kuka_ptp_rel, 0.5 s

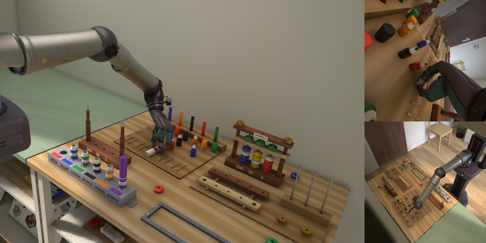R joints -1 89 12 36 133 -86 -76, 630 -63 28, -39 1 -92, -2 -100 0, 22, tips 15 27 124, 24 65 126, 6 65 126, -10 40 66, -21 39 60. Torso joints 761. Base. Camera -161 -701 616, 75 51 -42, 60 -79 11

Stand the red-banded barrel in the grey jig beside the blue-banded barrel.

PTP_REL {A1 0.12, A2 -0.76, A3 0.10, A4 1.14, A5 0.09, A6 0.29, A7 0.98}
GRIP(2.7)
SET_thumb({thumb_x 1.0, thumb_y 8.6, thumb_z -2.5})
SET_index({index_x -0.8, index_y -5.3, index_z -1.3})
SET_middle({middle_x 0.0, middle_y -4.3, middle_z -2.0})
SET_ring({ring_x 0.1, ring_y 0.0, ring_z -3.1})
SET_little({little_x 0.7, little_y 1.2, little_z -2.5})
